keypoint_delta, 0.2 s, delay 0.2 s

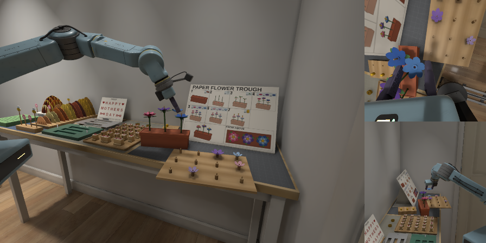R -16 118 616, 47 88 5, 11 0 -99, 46. Camera 1084, 0 26 97, 100 -2 0

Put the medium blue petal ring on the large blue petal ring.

R483486532503501489495501498
